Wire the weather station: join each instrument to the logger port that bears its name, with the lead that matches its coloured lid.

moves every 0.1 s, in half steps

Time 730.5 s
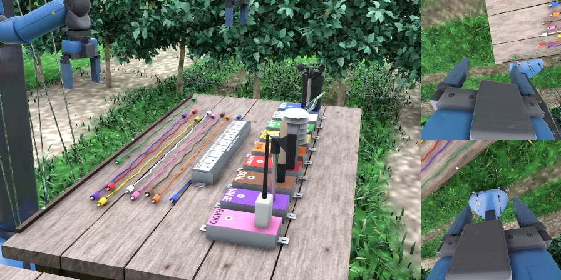C520 R401600633500600500440500420094e330565661 L521576788500600500440500420094e444528773

hold
B501499501
B504497503
B508494505
B512492508
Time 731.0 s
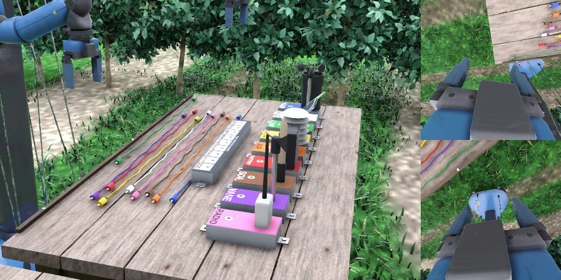C520 R402600632500600500441500419094e331565660 L521575788500600500441500419094e444528772

R501502496 B516489511
B519486513
B522484515
B525482518
B528480520
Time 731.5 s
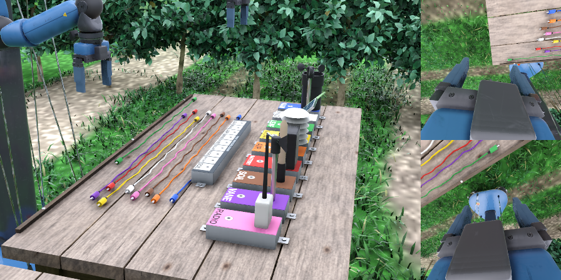C520 R413600622500600500446500416094e339565647 L522576785500600500446500416094e446528765

B530479521
B532478522
B533476523
B535475524
B535475525
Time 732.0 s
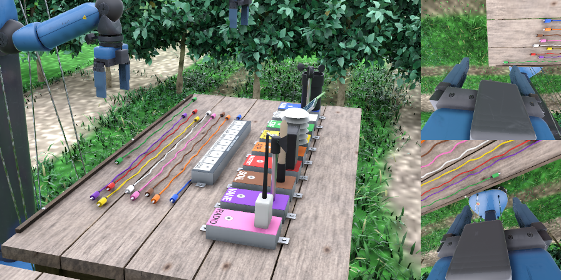C520 R429600609500600500454500411094e353565628 L524576782500600500454500411094e449528755

L498498499 B536475525
B535476525
B535476524
B533476523
B532477522
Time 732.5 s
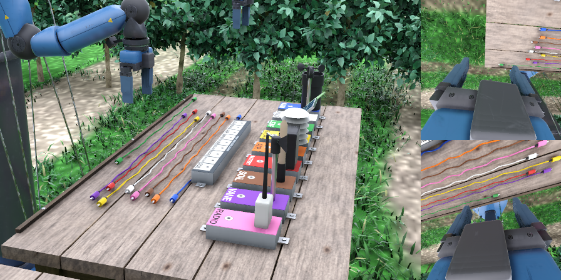C520 R448600598500600500462500407094e370565609 L526576778500600500462500407094e454528745

B530479522
B528480520
B525482518
B523484515
B520486513
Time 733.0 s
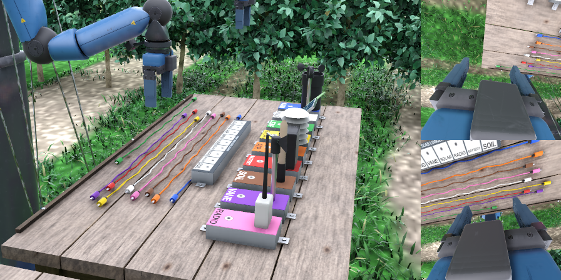C520 R463600590500600500469500405094e385565596 L527575775500600500469500405094e458528737

B516489511
B512492509
B508494506
B504496503
hold
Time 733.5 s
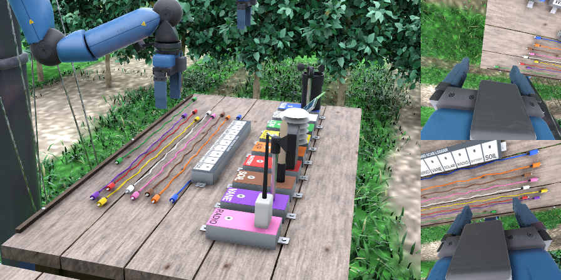C520 R468601588500600500471500404094e391565590 L528576775500600500471500404094e460528734

hold
hold
hold
hold
hold
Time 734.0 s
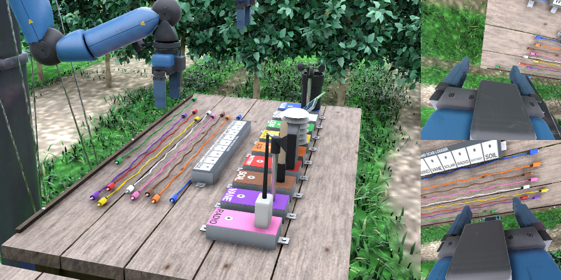C520 R467600588500600500471500404094e391565590 L528576775500600500471500404094e460528734

hold
hold
hold
hold
R500506500e500508500 L500506500e500508500
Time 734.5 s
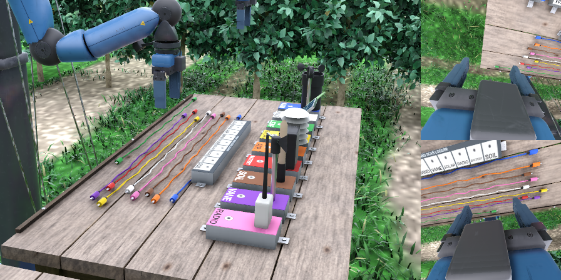C520 R468600588500600500471500404094e391565590 L528575775500600500471500404094e460528734

R500520500e500520500 L500520500e500520500
R500534500e500534500 L500534500e500534500
R500546500e497542500 L500546500e500542500
R500552500e497544500 L500552500e498544499
R500548500e497542500 L500548500e498542499
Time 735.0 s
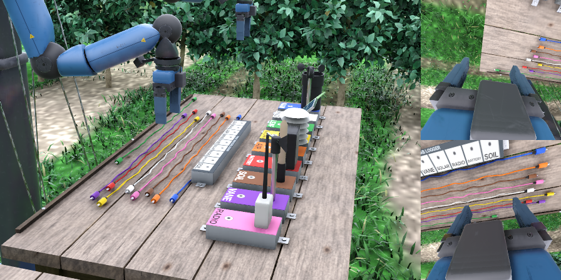C520 R468612588500600500471500404094e391574590 L528587775500600500471500404094e460537734

R498540499e500540500 L498540499e500540500
R498536499e500540500 L498536499e500540500
R500536500e500540500 L500536500e500540500
R500540500e500540500 L500538500e500540500
R500540500e500540500 L500538500e500540500
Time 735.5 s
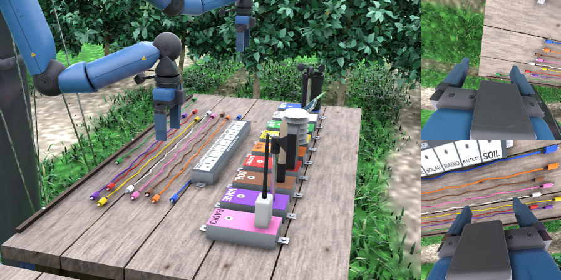C520 R468624588500600500471500404094e391585590 L528598775500600500471500404094e460549734

R500534500e500540500 L500536500e500540500
R500522500e503536500 L500524500e502536501
R499510502
L500500500
hold
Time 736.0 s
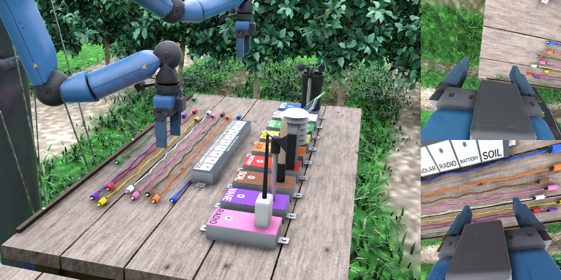C520 R468628588500600500471500404094e391592590 L528603775500600500471500404094e460555734

hold
hold
R502504497496492499460 L497500498503508502460
R505508494493482499460 L498498493509516505460
R504510488489476501460 L498498486515522507460
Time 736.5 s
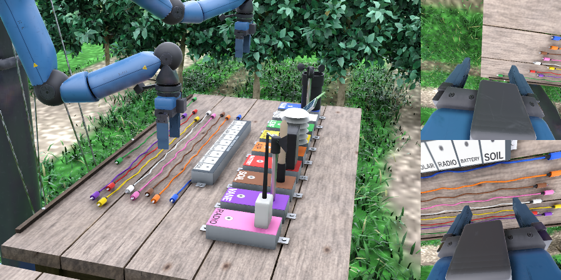C520 R468629587500600496480496402088e391592591 L528603774498600505464504407081e460556733

R506510482486470502500 L498498480517528508460
R510508477486468502460 L497502475515530510462
R508506473485468503469 L496506466517530511500
R505504471485468506500 L495508461518528509500
R505500468485470509500 L495512458518528509500
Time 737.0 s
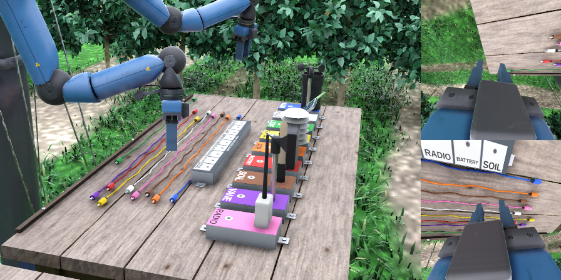C520 R470631580499598482511482402036e392591591 L527604765493597523439514422036e459563723

R504498465485470509500 L496516453517530511500
R504496462487470510500 L495518448515530510500
R504494460487470513500 L494520447517530508500
R504494460486470514500 L493522444517528508500
R502494458486472517500 L495524442515528510500
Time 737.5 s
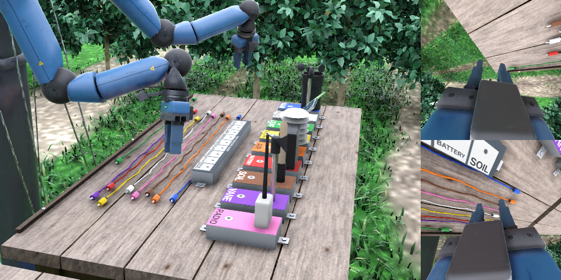C520 R471630569495595469541474413036e396590590 L525609750494592540418518446036e454573710

R502494458488472519500 L495526442517530511500
R502496458488472519500 L494528439518530509500
R501498460488474519500 L494530439517528508500
R501498460488474519500 L493530441515528510500
R503500461488474521500 L492530443515528510500
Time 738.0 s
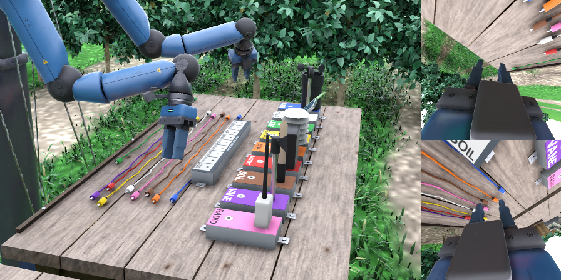C520 R472629559488590457565475428036e400589589 L524617735498584554406517471036e446580698

R503502461488474521500 L493532444517528508500
R501504463488474521500 L494534447515528507500
R502508466488476521500 L494534449514528508500
R502510468488476521500 L494534452515528510500
R504512470488474521500 L495534455515530510500
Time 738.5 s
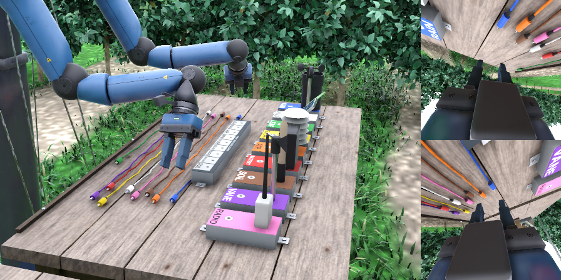C520 R473631548481580443586485451036e404587588 L522627719509574566401510503036e438585690

R502516471488474521500 L497534459517530508500
R501518476488476521500 L496536463515528507500
R500518480491476521500 L496534469514526508500
R501516486492480517500 L496526479512522507500
R501512493494488511500 L499516489508516503500
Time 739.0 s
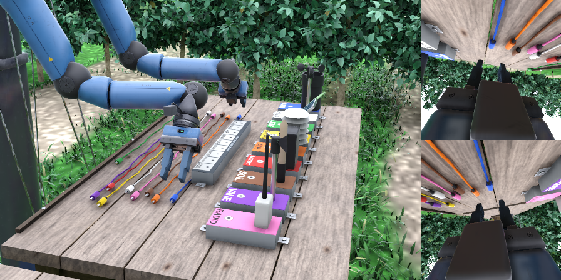C520 R473636542480570432596499471036e405586588 L521636711521566572404501528036e432588686

R501506498496494505500 L499508494503508502500
R500502500499498502500
hold
L499500502
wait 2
R503514500500500500484 L506514499501498498484
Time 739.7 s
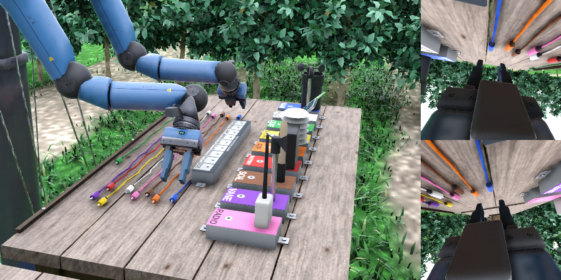C520 R473637542480569431596500473036e406586588 L521637711522566572404500530036e431588686

R506530499 L508530499
R506538499 L507536498500498500500
R503536500 L503536500
R502528501501500498500 L500530500
R499522502 L497522500
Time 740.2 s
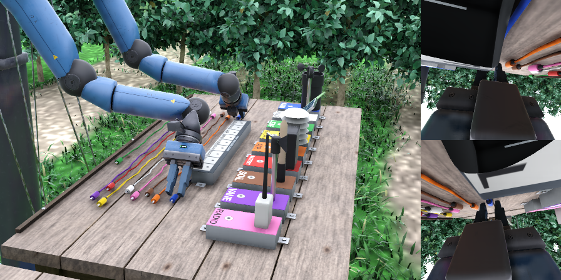C520 R474645542480569431596500473020e409584588 L522646710521565573404500528020e435586685

R497514500 L498512499
R500508500 L500508500
hold
hold
hold
R500504500500500500480 L500504500500500500480
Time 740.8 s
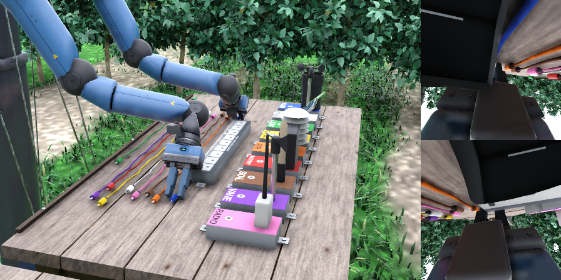C520 R474647542481570431596500473020e409584588 L522647710522565573404500528020e435586685

hold
hold
hold
hold
hold
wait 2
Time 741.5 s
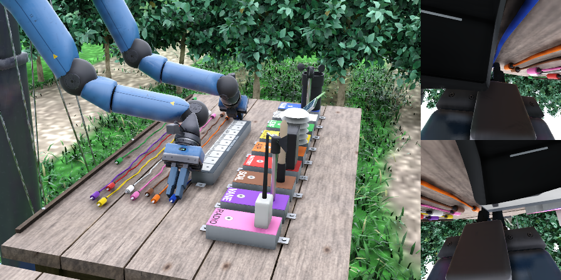C520 R474647542480569431596500473012e409584588 L522647710522565573404500528012e435586685

R507488508507504495500 L507488501492494497500
R510470516510508490500 L512470501486488492500
R513454526514510486500 L513452503483482486500
R514446537516512482500 L515444504480478484500
R518442548516512482500 L518442506478478483500
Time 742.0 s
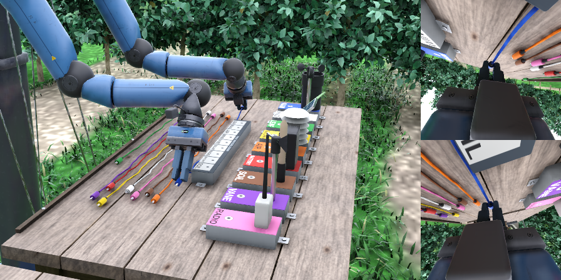C520 R477638547484578440593493465011e407585588 L525638711519572566402512515012e436586687

R521446554518512484500 L519446508478478483500
R523452559519512482500 L524452509477476484500
R526456564519512482500 L527456508477478484500
R528460571519512482500 L529460508478478483500
R527462575519514482500 L529464508478478483500
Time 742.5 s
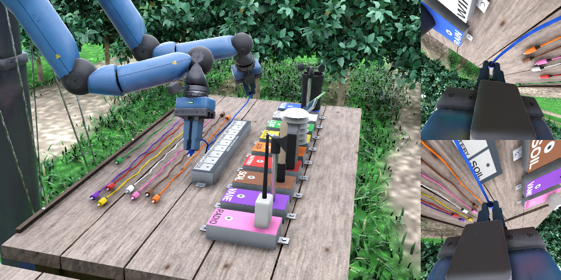C520 R484625565493590456587484453011e409584591 L532625713519582553405529489012e442583690

R527466579519512482500 L531464509478478483500
R528470581519512482500 L530468511477478484500
R531472583519512482500 L533472513477478484500
R532476586519512482500 L534476512478478483500
R533480587519512482500 L535480510478478483500
